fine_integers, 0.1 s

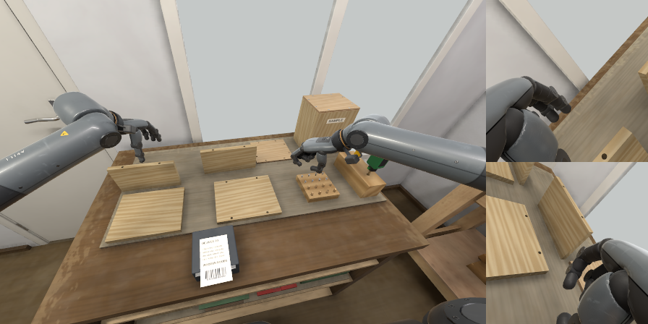R 539 -286 142, 4 5 -100, 70 71 7, 15, tips 17 24 108, 26 68 109, 6 43 75, -13 40 67. L 643 238 203, 7 -4 -100, -97 25 -7, 85, tips 17 4 124, 28 -97 125, 6 -98 124, -17 -97 121. Base. Head -8 43. Camera 131 -12 575, 73 -10 -68, -14 -99 0
53863,-28616,14210,11801,28856,981,1508,1684,2394,10759,2584,6762,10923,560,4341,7543,-1310,4037,6727,64285,23754,20344,-19034,24615,-1113,8485,1735,385,12400,2820,-9737,12488,560,-9764,12435,-1712,-9738,12086,0,0,0,-1368,7486

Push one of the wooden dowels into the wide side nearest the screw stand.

51225,-30728,11794,12371,28801,347,1496,1784,1994,10759,2584,6562,10923,560,4341,7443,-1310,4037,6627,62427,28390,20725,-21385,22957,-201,8474,1723,382,12401,2807,-9717,12445,560,-9795,12436,-1757,-9735,12089,2,0,-2,-1367,7484
